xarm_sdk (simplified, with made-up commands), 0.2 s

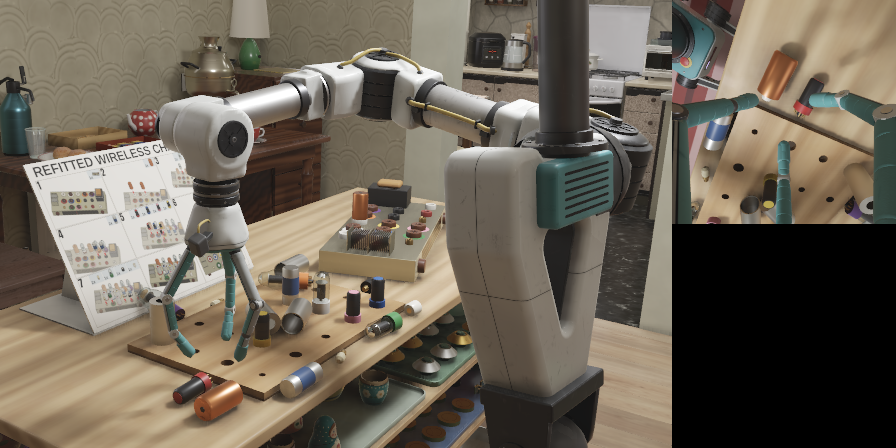R 417 152 83, 0 -1 -100, 100 8 0, 64, tips 0 -39 199, 33 19 199, -34 19 200. Base. Camera -365 789 548, 64 -71 -28, -74 -68 3
arm.set_servo_cartesian([417.5, 152.4, 83.3, 179.9, 0.4, 94.9])
arm.set_gripper_position(313)
arm.move_thumb(0.0, -38.6, 199.2)
arm.move_index(33.4, 19.2, 199.4)
arm.move_middle(-33.5, 19.2, 199.5)
base.move(0.0, 0.0, 0.0)

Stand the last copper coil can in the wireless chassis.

arm.set_servo_cartesian([398.9, 177.4, 65.1, 179.9, 0.0, 96.7])
arm.set_gripper_position(316)
arm.move_thumb(0.0, -38.8, 199.2)
arm.move_index(34.1, 19.2, 199.5)
arm.move_middle(-33.1, 18.9, 199.6)
base.move(0.0, -0.1, 0.0)
